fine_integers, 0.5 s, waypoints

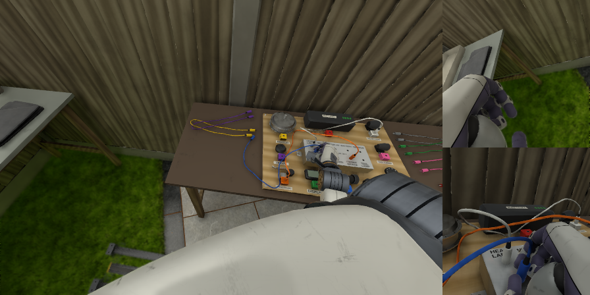R 347 -549 860, 60 -13 -79, 30 -88 37, 1, tips 18 35 105, 19 59 108, 6 43 70, -10 41 62, -21 40 56. L 391 470 1136, 0 0 -100, -100 1 0, 10, tips 17 -29 107, 18 -65 108, 6 -43 74, -10 -40 66, -21 -40 59. Base. Head -22 55. Camera 117 -27 1474, 53 -22 -82, -38 -93 0
34678,-54881,86022,26709,5962,8576,137,1817,3467,10550,1854,5872,10783,647,4336,6967,-985,4074,6231,-2119,3955,5630,39054,46954,113603,-22119,22261,-25,983,1737,-2905,10656,1792,-6466,10782,621,-4310,7444,-972,-4010,6590,-2145,-3955,5943,0,0,0,-3871,9588

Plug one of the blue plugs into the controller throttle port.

34801,-54912,85622,26994,6301,6946,118,1715,3475,10650,1869,5826,10747,646,4324,7126,-988,4064,6266,-2116,3975,5711,39068,46915,113652,-22117,22257,-25,1003,1725,-2887,10662,1739,-6445,10788,598,-4339,7459,-1011,-4030,6588,-2141,-3891,6007,-14,-27,1,-3871,9589
